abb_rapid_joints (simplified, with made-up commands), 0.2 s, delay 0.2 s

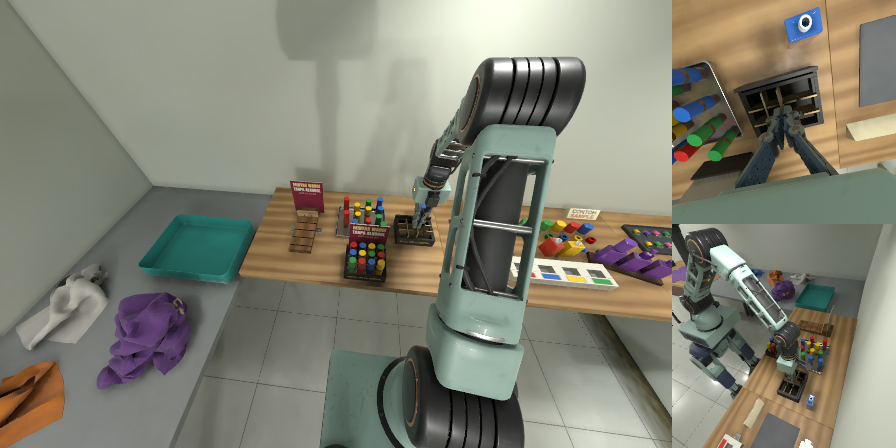R joints 5 41 -6 94 5 46 -14, 556 -86 73, 0 -1 -100, 2 -100 1, 2. Torso joints 398. Base. Camera -3 144 680, 65 7 -76, 11 -99 0
MoveAbsJ [4.6,40.6,-6.2,94.1,5.1,45.7,-13.8], v10, fine, tool0;
g_MoveTo 1.7;
Set_torso [397.5];
Set_base [0.0,0.0,0.0];

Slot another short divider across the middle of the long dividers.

MoveAbsJ [4.7,42.0,-6.0,94.0,5.3,44.4,-13.9], v40, fine, tool0;
g_MoveTo 0.0;
